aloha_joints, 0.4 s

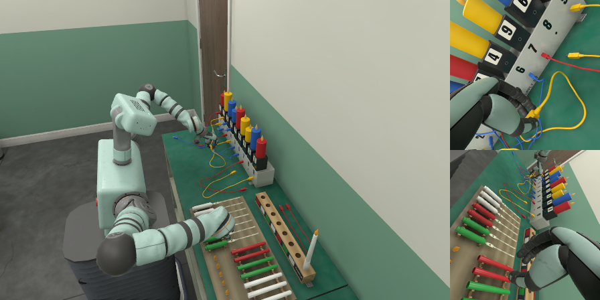R joints 50 131 -43 129 160 -46 -52, 382 -330 239, 18 -9 -98, 43 90 -1, 21, tips 13 22 104, 20 56 105, 6 56 105. L joints 112 91 -117 122 66 -57 83, 512 344 118, 1 19 -98, -100 5 0, 8, tips 12 -28 104, 20 -48 105, 5 -49 105. Torso joints 190. Base. Camera 165 -916 1076, 26 76 -60, 95 -32 0
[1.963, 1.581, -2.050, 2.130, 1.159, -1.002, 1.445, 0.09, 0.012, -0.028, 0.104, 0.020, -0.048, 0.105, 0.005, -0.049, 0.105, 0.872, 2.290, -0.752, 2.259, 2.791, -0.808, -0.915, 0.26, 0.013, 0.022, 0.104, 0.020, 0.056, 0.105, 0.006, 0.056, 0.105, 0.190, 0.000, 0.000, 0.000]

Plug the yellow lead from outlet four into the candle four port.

[1.969, 1.583, -2.049, 2.145, 1.159, -1.019, 1.458, 0.00, 0.013, -0.037, 0.101, 0.019, -0.043, 0.103, 0.005, -0.045, 0.103, 0.891, 2.301, -0.781, 2.261, 2.809, -0.808, -0.942, 0.26, 0.013, 0.022, 0.104, 0.020, 0.057, 0.105, 0.006, 0.056, 0.105, 0.190, 0.022, 0.029, 0.001]
